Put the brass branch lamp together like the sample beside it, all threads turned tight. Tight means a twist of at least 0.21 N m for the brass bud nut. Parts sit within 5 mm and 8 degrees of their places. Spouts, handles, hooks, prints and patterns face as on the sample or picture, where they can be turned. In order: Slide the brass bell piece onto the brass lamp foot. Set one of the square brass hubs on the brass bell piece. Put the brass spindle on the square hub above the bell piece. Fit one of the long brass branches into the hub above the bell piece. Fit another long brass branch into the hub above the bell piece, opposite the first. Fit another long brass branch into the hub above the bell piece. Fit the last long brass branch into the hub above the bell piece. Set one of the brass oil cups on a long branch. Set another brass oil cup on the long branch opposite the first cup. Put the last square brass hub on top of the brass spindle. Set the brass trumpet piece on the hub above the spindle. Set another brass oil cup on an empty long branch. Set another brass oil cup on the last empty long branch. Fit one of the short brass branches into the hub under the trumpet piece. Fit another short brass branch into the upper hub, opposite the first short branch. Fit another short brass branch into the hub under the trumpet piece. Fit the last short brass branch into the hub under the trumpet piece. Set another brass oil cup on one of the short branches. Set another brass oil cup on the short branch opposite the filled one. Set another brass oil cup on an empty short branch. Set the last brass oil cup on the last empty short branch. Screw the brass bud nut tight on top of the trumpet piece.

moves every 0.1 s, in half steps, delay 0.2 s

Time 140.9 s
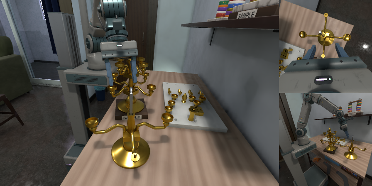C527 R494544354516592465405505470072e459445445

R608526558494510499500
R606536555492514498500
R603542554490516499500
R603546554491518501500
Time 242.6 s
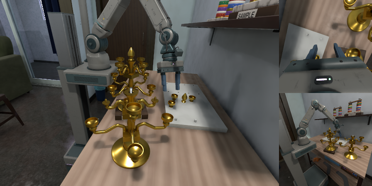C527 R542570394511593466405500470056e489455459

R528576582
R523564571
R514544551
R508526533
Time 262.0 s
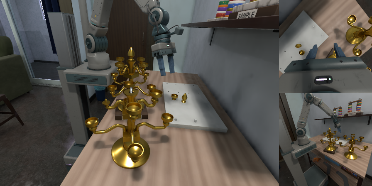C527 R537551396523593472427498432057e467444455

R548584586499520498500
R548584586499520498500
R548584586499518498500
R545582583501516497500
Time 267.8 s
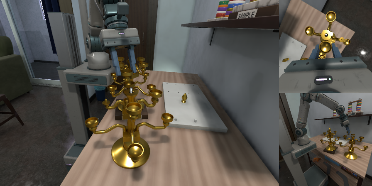C527 R491537350522592468411505454041e451443444

R457528464
R475518481
R489508491
R496502498
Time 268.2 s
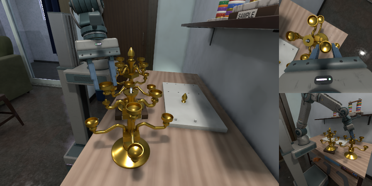C527 R479543340522592468411505454041e448447434

hold
hold
R500500500
R500504500
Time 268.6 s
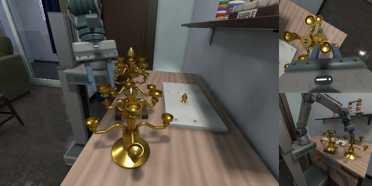C527 R478544339522592467411505454041e447448433

R501508502
R501510502
R503510501501500502500
R500510500
R500510500
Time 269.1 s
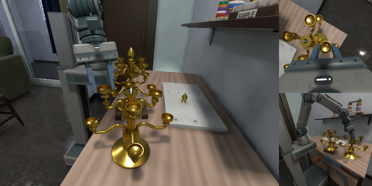C527 R479545339522592467411505454041e448448433

R500508500
R501508502
R501510502
R500510500
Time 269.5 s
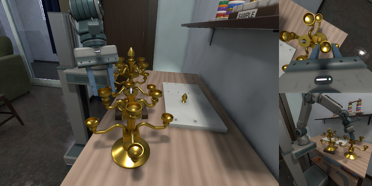C527 R479547339521592468411504454041e448449432

R502508499
R503508501
hold
hold
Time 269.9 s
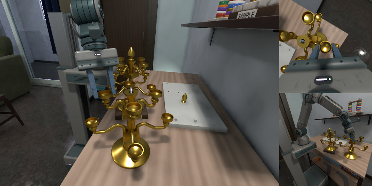C527 R479549339521592468411504454041e449450431

hold
R500502500500500500515
hold
hold
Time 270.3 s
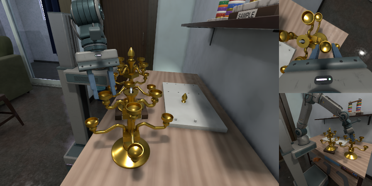C527 R479550339521592468411504454041e449450431

R500500500
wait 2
R499488503
R499474506
R499456510
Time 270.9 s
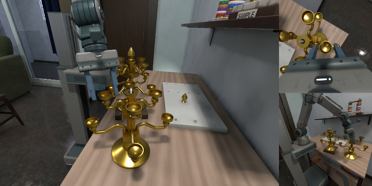C527 R479550339521592468411504454056e449450430

R508444519
R532436537
R556438556
R578456573500498500500
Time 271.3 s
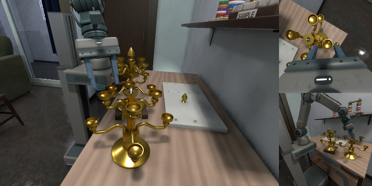C527 R480540342521592467411504454056e448447436

R586478582503496501500
R591500586507490503500
R592518588509482506490
R589534587510478508500
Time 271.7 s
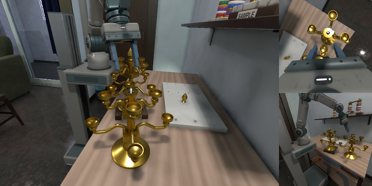C527 R496532358522593469412504452056e451441448

R587542584510476508500
R584548583511474509500
R583554582511476509500
R582558580509476511500
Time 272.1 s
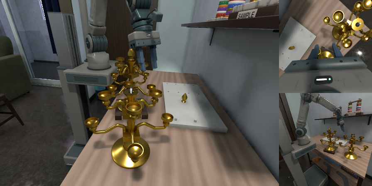C527 R515540377520596479421503439046e456442451

R579562579509476511500
R578566578509474511500
R577566576508474509500
R578568573507476510500
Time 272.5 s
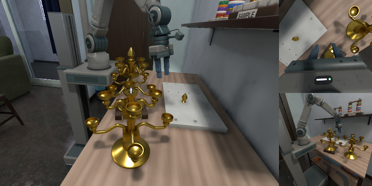C527 R532552394515598489433502426046e467446450

R578568573506476513500
R578568573506476513500
R576568572505476511500
R578564571504478509500
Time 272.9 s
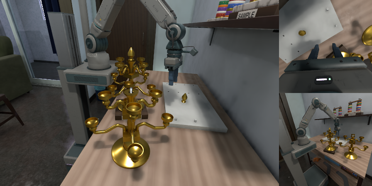C527 R549567410508600496448501415046e482454448

R580562570504482509500
R574552561503490505500
R563542552501496502500
R543526536
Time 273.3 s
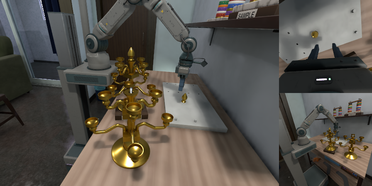C527 R565581425500600500461500408046e498467449

R529514522
R513504508
R504502502
hold
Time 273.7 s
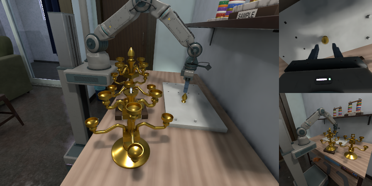C527 R574586432500600500461500408046e506475452

R500500500
R500500500
R499510498
R500522500
R502536499
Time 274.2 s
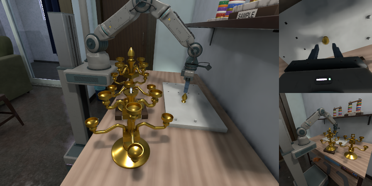C527 R574586432500600500461500408046e506475452

R502542499500498500500
R500544500
R500540500e508522487
R500532500
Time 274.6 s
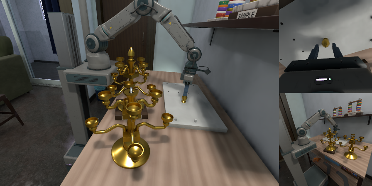C527 R574593432500600500462500408046e509479452

R499520498
R500512500
R500506500
hold
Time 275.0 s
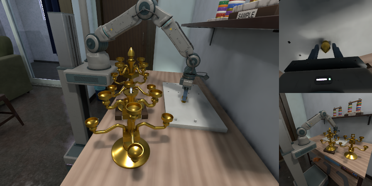C527 R574599432500600500462501407046e511483450

R500500500
R500500500500500500460
R500500500500500500460
R500500500500500500468
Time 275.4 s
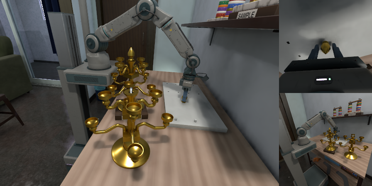C527 R574600432500600500462500407046e511483450

hold
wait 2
R500488500
R497474499
R487450494500498500500
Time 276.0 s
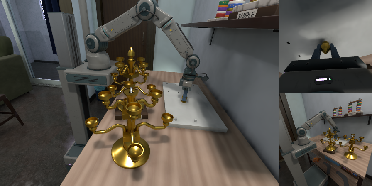C527 R574600432500600500462500407031e511484450

R473432484500494500500
R452422467500480500500
R433422453500464500500
R422424441500448500500
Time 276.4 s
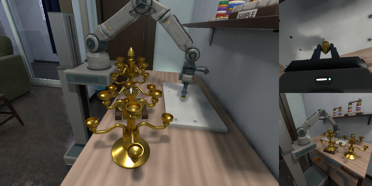C527 R571589430501600500466500406031e506477450

R422428434500440500500
R425432430501438502500
R429434425501438502500
R431436421500438500500
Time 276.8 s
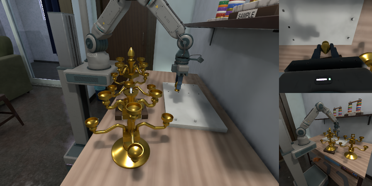C527 R555573417501600500504500400031e491463443

R432438420500438500500
R436438418500436500500
R440440413500436500500
R440442410498438501500
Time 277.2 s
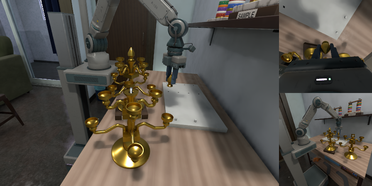C527 R540560400501600500547500412031e475456436

R441444407498438501500
R444446408500436500500
R441450404500436500500
R439454404500438500500
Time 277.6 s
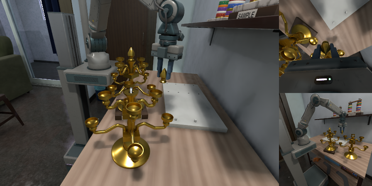C527 R527547380500600499582499443031e464454430

R437456405500440500500
R433464406500446500500
R430474409499458498500
R432484423499476498500
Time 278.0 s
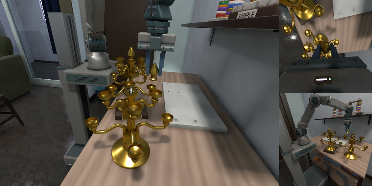C527 R514538360500600500599500484031e455457422

R439490440498490501500
R455498461
R473500477
R486500490
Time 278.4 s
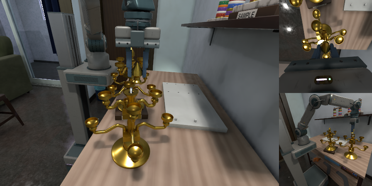C527 R501535345501600499600499500031e449462415

hold
hold
hold
hold
hold
